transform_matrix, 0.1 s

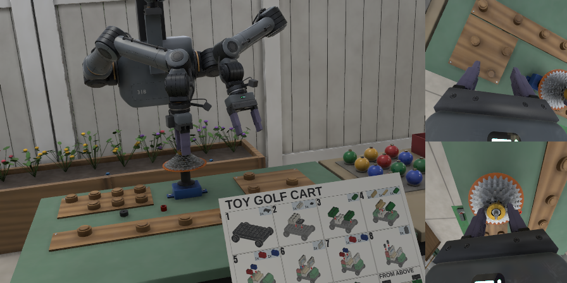R 588 15 153, 0 0 -100, 99 13 0, 48. L 557 246 183, 47 12 -88, 26 -97 0, 68. Base. Camera 1991 -170 581, -94 19 -28, 21 97 -6
right matrix: -0.127 0.992 0.004 0.588 0.992 0.127 0.000 0.015 -0.001 0.004 -1.000 0.153; gripper: 0.048
left matrix: 0.845 0.259 0.468 0.557 0.228 -0.966 0.124 0.246 0.484 0.002 -0.875 0.183; gripper: 0.068
base: 0.000 0.000 0.000

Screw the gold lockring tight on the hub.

right matrix: -0.563 0.826 0.003 0.588 0.826 0.563 0.001 0.015 -0.001 0.004 -1.000 0.152
left matrix: 0.845 0.259 0.467 0.557 0.228 -0.966 0.124 0.246 0.484 0.002 -0.875 0.182
